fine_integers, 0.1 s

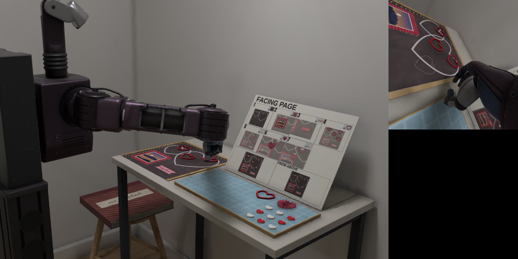R 538 -136 44, 1 0 -100, 83 56 1, 9, tips 15 24 90, 15 55 92, 5 36 62, -8 34 56, -18 33 49. Base. Camera -481 -1122 564, 67 69 -27, 72 -69 1
53839,-13645,4411,14719,27701,114,934,1462,2372,9026,1460,5505,9178,520,3626,6194,-847,3362,5574,-1839,3328,4919,0,0,0

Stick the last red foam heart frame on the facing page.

53073,-18949,4366,14729,27725,70,924,1464,2356,9026,1453,5509,9172,518,3630,6193,-848,3363,5579,-1781,3329,4969,0,2,-2
